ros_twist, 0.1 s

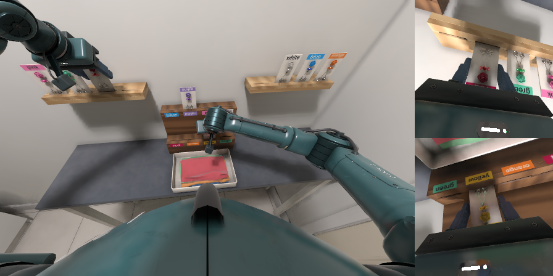R 538 -9 114, 59 7 -80, -10 99 1, 63. L 532 333 361, 66 6 -75, -11 99 -1, 55. Base. Head 0 48. Camera 108 0 543, 67 0 -74, 0 -100 0

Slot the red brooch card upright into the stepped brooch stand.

right_twist: {linear: {x: 0.000, y: 0.000, z: 0.000}, angular: {x: 0.00, y: 0.00, z: 0.00}}
right_gripper: {position: 0.063}
left_twist: {linear: {x: 0.001, y: -0.001, z: 0.019}, angular: {x: 0.00, y: 0.00, z: 0.00}}
left_gripper: {position: 0.052}
cmd_vel: {linear: {x: 0.000, y: 0.000}, angular: {z: 0.00}}
head: {pan: 0.00, tilt: 0.00}
